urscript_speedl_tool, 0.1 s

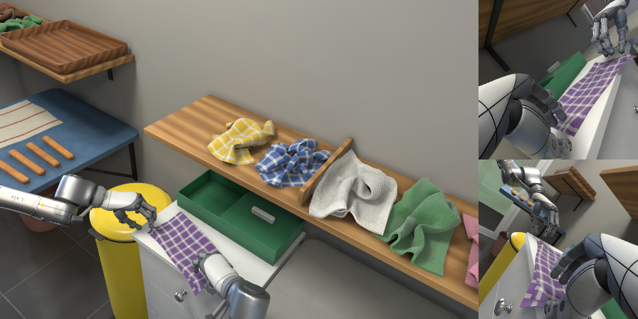R -36 866 614, -24 88 40, -46 -47 76, 33, tips 15 26 134, 26 75 136, 7 75 135, -11 43 72. L -232 867 795, 45 89 5, -89 46 -8, 26, tips 15 -30 134, 25 -72 135, 7 -72 135, -11 -43 71. Base. Camera 1637, 4 60 80, 100 -7 0

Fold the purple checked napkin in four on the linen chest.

speedl(in_tool([0.004, -0.035, -0.057, 0.00, 0.00, 0.00]), a=5) # right
rq_move(173) # right
set_thumb([0.000, 0.000, 0.000]) # right
set_index([0.000, 0.000, 0.000]) # right
set_middle([0.000, 0.000, 0.000]) # right
set_ring([0.000, 0.000, 0.000]) # right
speedl(in_tool([-0.001, 0.044, -0.073, 0.00, 0.00, 0.00]), a=5) # left
rq_move(191) # left
set_thumb([0.000, 0.000, 0.000]) # left
set_index([0.000, 0.000, 0.000]) # left
set_middle([0.000, 0.000, 0.000]) # left
set_ring([0.000, 0.000, 0.000]) # left
set_base([0.000, 0.000, 0.00])
